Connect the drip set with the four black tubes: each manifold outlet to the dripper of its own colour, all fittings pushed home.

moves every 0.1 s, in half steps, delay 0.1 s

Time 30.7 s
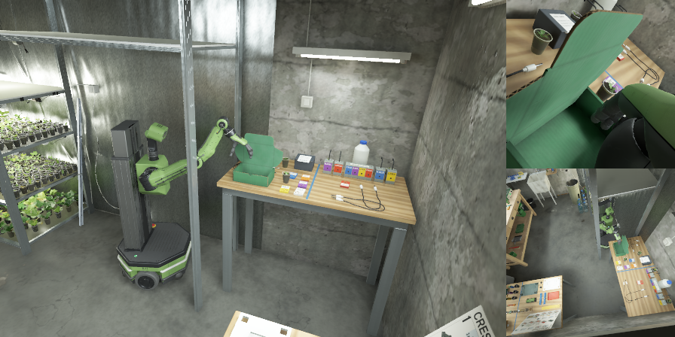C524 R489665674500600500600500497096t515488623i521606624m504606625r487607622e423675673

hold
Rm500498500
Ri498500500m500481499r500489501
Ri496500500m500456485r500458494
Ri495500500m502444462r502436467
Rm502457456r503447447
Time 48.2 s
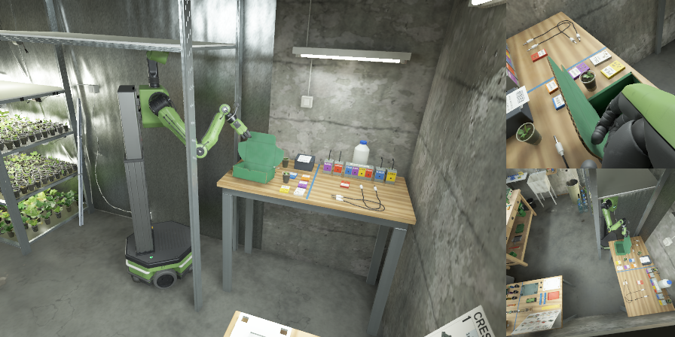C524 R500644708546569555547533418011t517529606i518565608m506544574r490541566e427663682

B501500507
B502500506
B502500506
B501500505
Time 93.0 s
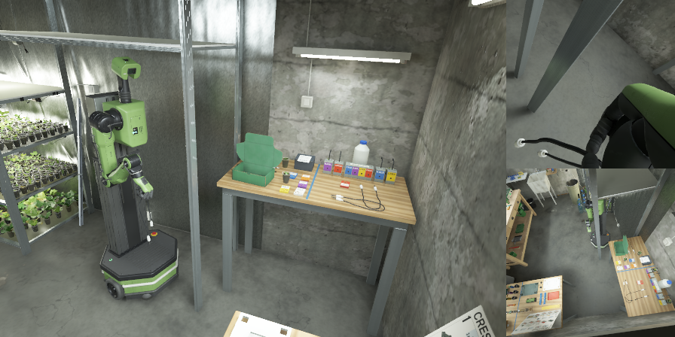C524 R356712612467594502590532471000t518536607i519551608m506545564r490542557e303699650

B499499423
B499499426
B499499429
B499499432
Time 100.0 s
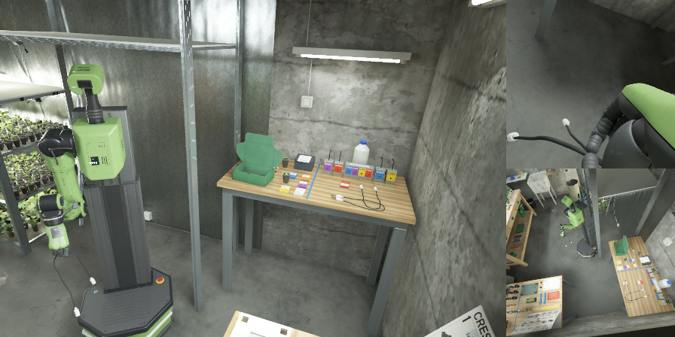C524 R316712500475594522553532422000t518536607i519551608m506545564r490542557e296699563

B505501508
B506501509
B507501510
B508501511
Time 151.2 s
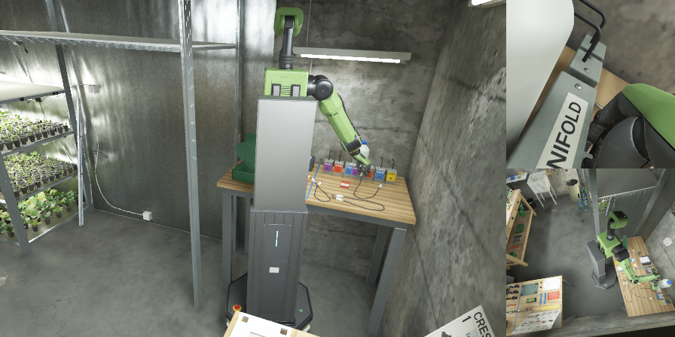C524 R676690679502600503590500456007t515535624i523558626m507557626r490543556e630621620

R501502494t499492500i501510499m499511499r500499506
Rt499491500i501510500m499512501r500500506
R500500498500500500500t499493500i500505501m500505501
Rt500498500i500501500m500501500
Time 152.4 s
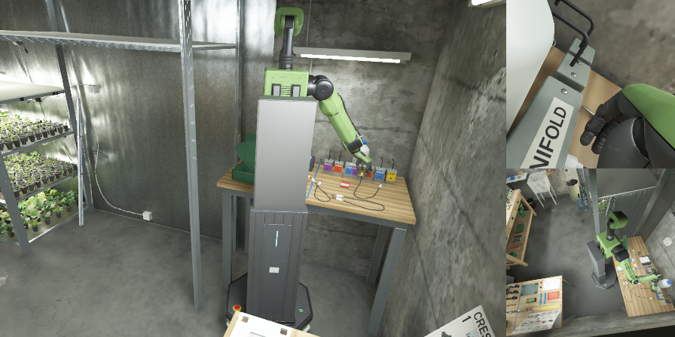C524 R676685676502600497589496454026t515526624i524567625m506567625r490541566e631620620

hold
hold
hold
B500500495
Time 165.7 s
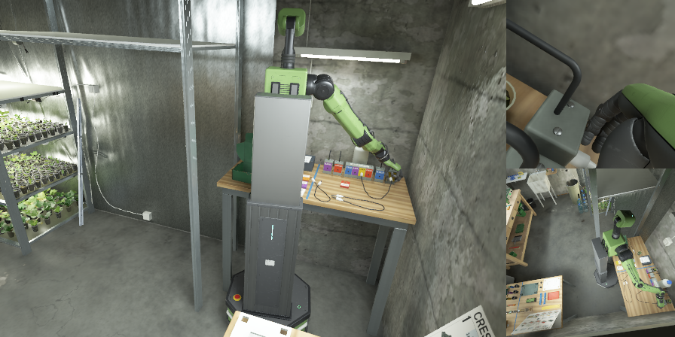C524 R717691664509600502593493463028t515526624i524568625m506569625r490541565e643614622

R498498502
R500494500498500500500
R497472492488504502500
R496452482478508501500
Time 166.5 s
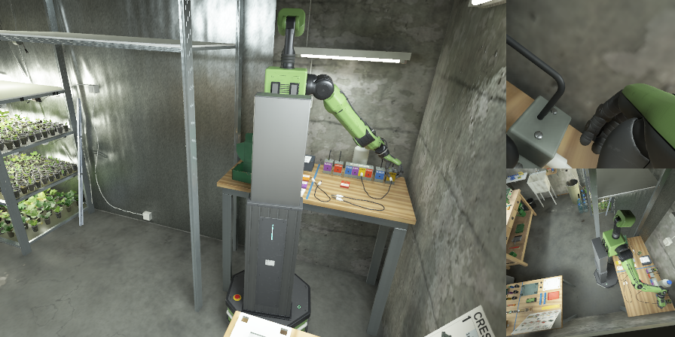C524 R715684661510599490594487469026t515527624i524567625m506567625r490541566e645612617

R479512495492462499500
R475510497492460499500
R469510498492460501500
R465510496494462501500
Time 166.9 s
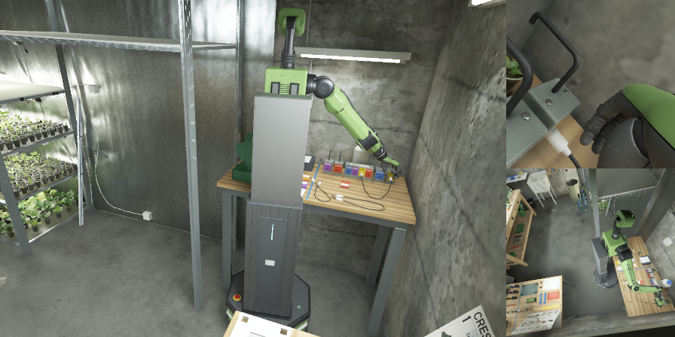C524 R711685660514598487599485497026t515527624i524567625m506567625r490541566e645612607

R461510495494462501500
R457510495494462503500
R451512494492460503500
R447512493492460503500
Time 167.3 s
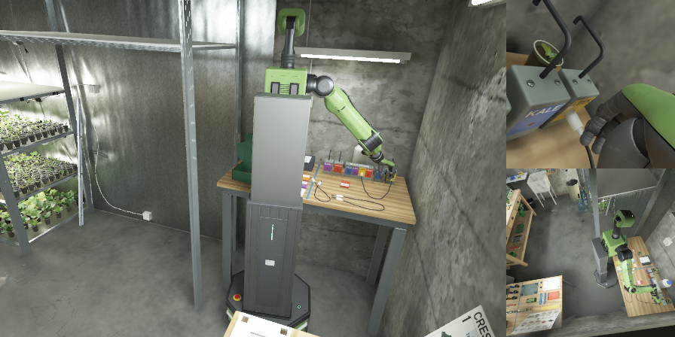C524 R704687659517598487596487525026t515527624i524567625m506567625r490541566e645611597

R442510491493462505500
R438510490495462505500
R434508488495462505500
R430508487495462507500
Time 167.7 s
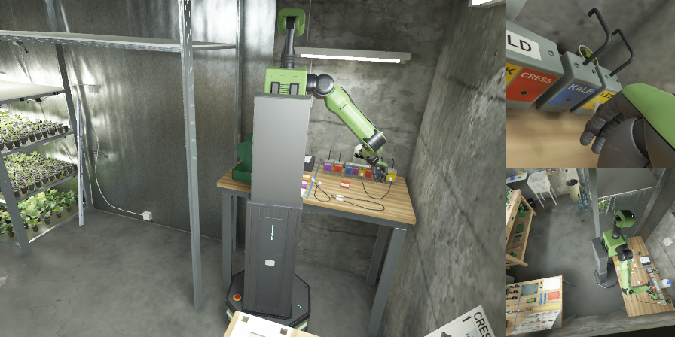C524 R693689657518597486585491552026t515527624i524567625m506567625r490541566e644607588

R425508483495462507500
R421506482495462509500
R417504478495462509500
R414502477495462509500
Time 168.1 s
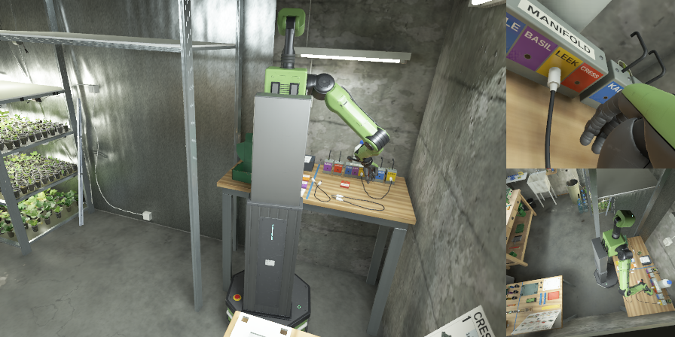C524 R678690654517598488568497573026t515527624i524567625m506567625r490541566e644603580

R410498473497462510500
R407494469498462512500
R405490466498464512500
R405488464498464512500
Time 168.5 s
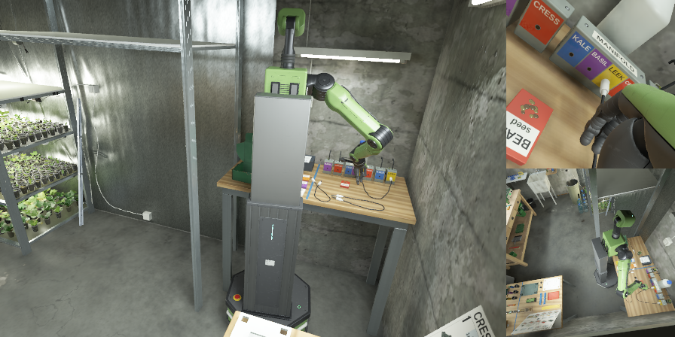C524 R660690650514598489546503589026t515527624i524567625m506567625r490541566e644598572

R411486467500468512500
R426484471502474512500
R455490481501484508500
hold
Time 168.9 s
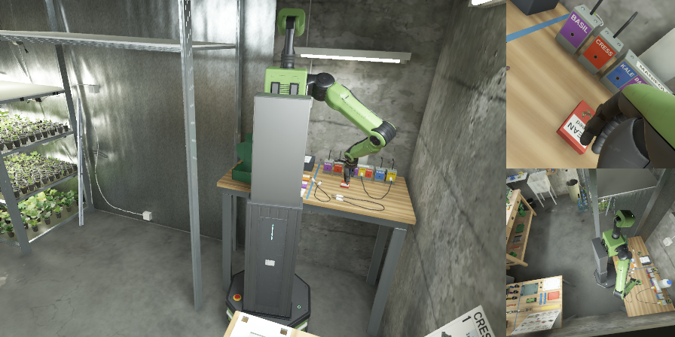C524 R642687644508599492524506597026t515527624i524567625m506567625r490541566e643593566

hold
R502498498
hold
hold
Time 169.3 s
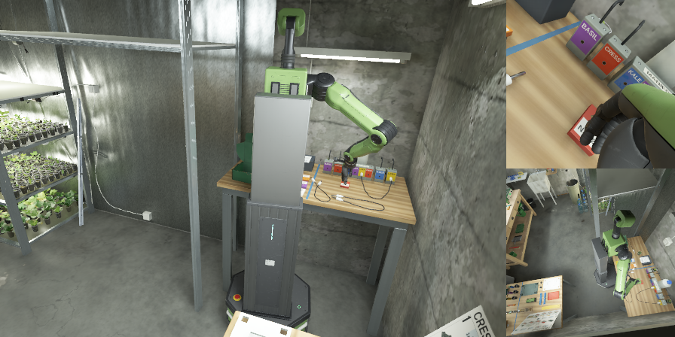C524 R640687643507599492521507598026t515527624i524567625m506567625r490541566e644591566

R500500500 B500500499
B500500489
B500500472
B500500455
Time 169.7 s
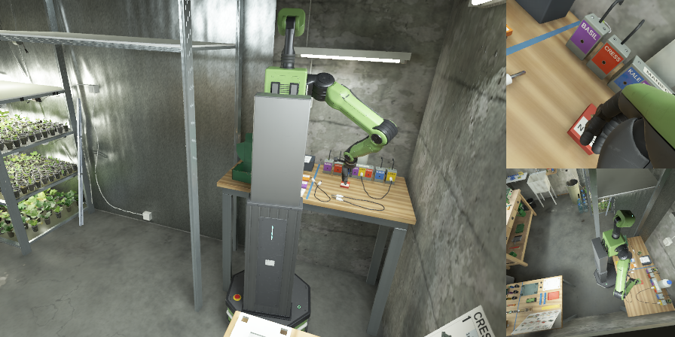C524 R640687642507599492522507597026t515527624i524567625m506567625r490541566e644591565

B500500451
B500500461
B500500481
hold
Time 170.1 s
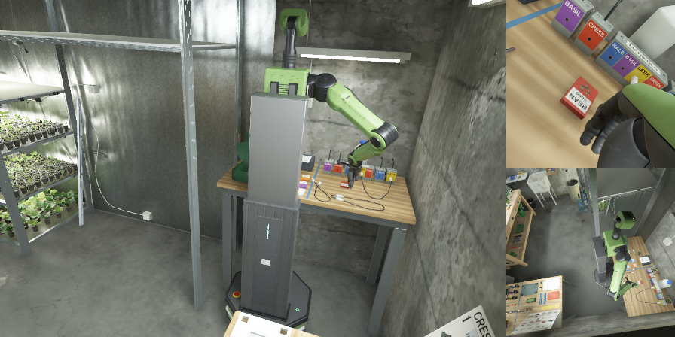C524 R644687628506599491534507594026t515527624i524567625m506567625r490541566e638591552

hold
hold
hold
hold
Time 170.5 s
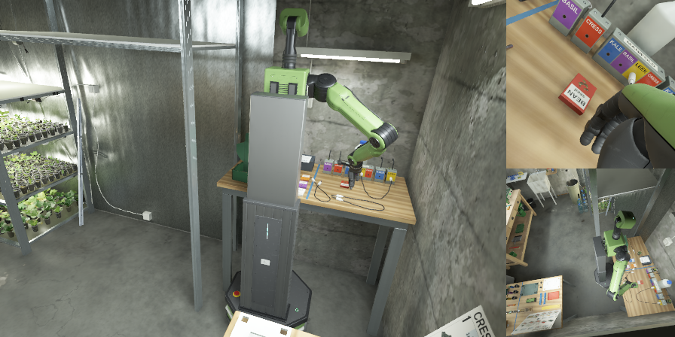C524 R645687628506599491534507594026t515527624i524567625m506567625r490541566e638591551

R474502487503486506500
R448504474507474509500
R437504466509468511500
R441500465509470511500
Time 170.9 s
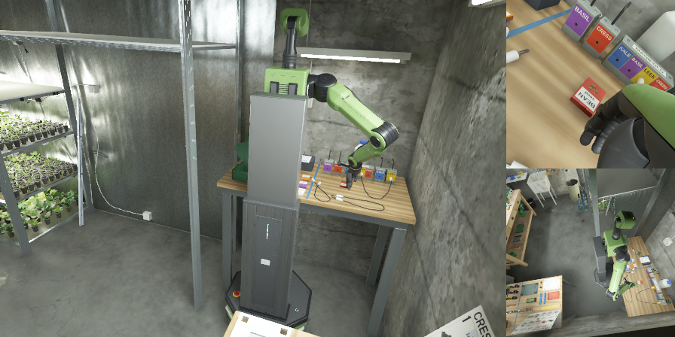C524 R640687626503600493525506597026t515527624i524567625m506567625r490541566e637590550

R463498477507482507500
R485498492
hold
hold
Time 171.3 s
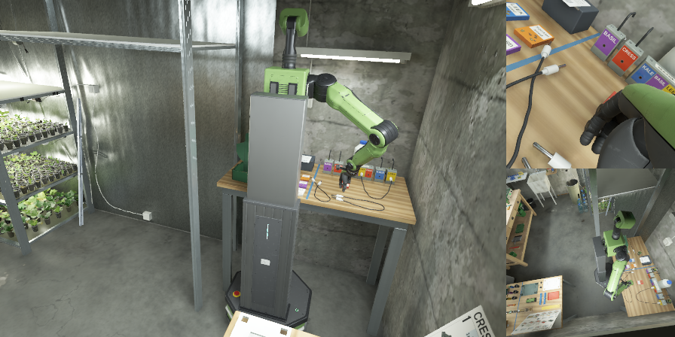C524 R631687621499600498512502599026t515527624i524567625m506567625r490541566e635587546

hold
R496518501504510501500t500499500i500501500m500501500
R492538503508522503500
R490548503508526503500
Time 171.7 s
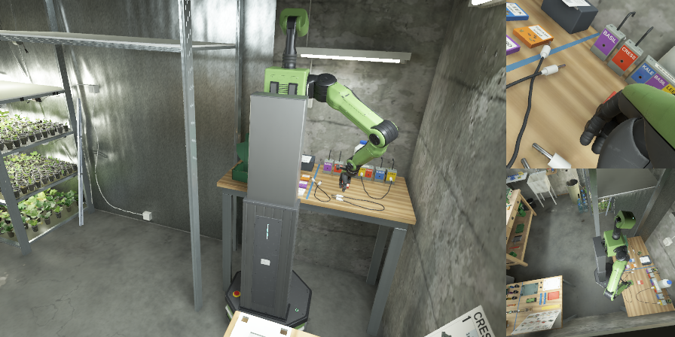C524 R631688622499600499514501599026t515527624i524567625m506567625r490541566e633588546

R492544503504524503500
R498538502500520502500
R500530502498516502500
R500516500
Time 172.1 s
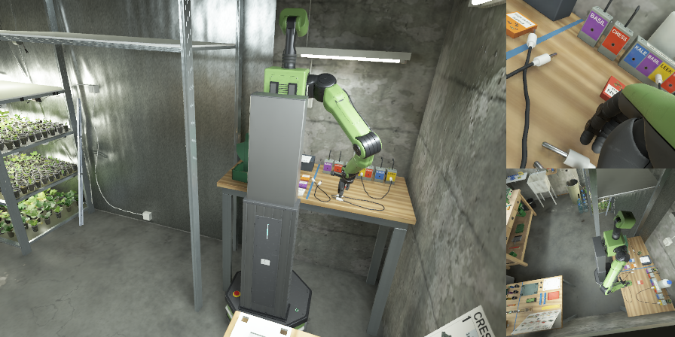C524 R630697622497600503531498595027t515526624i524568625m506568625r490541566e620600544

hold
R500504498500500500500
hold
Rt501503500i500497500m500496500
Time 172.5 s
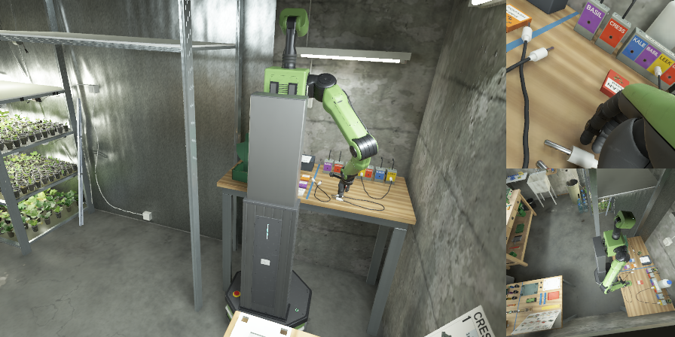C524 R630699622496600503534498594027t514526624i524568625m506568625r490541566e618601544

R500502500i500496500
Rm500496500
Rt501504500i500496500m500496500
R500504502i500496500m500496500
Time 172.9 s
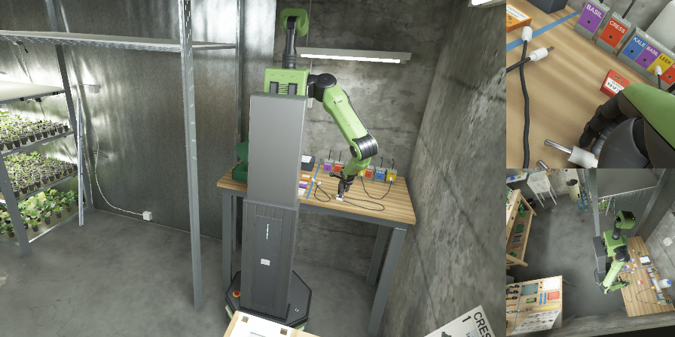C524 R630699622496600503535499594022t515527624i524565625m506564625r490541566e618601544

Ri500496500m500496500
Rt501505500i500496500m500495500
Ri500496500m500495500
Rt501506500i500496500m500495500
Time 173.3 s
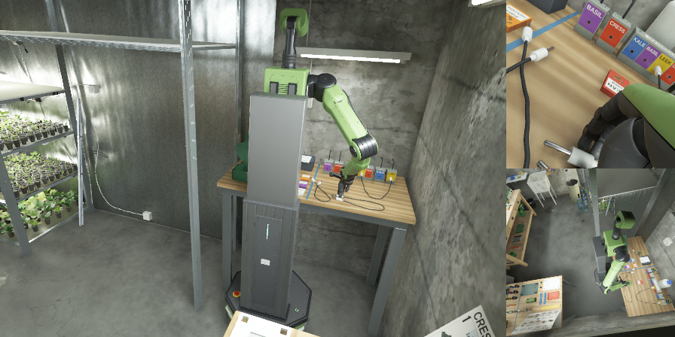C524 R629699622496600503535499594016t514528625i524560625m506558625r490541566e618601544

Rt501507500i500495500m500495500
Rt501502500i500495500m500500499
Ri499495500m500501499
Rt501511497i499498499m500496498
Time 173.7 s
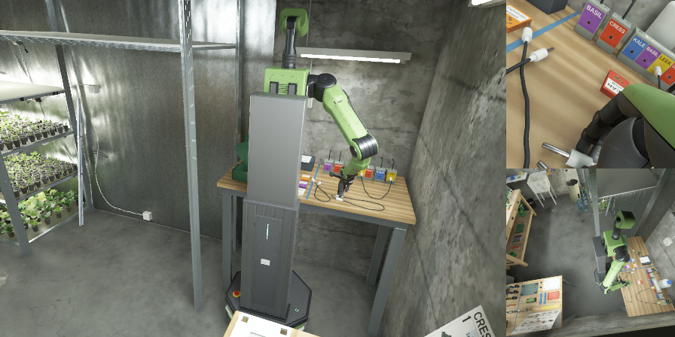C524 R629699622496600503535499594012t514528625i525555626m506556625r490541566e618601544

Rt503522494i498494497m499491497r500500498
R502502500t504532488i497489494m499486494r500500497
R502478500500488498500t504533487i497487494
R500452502499476496500t504531488i497486494m499486493r500500497
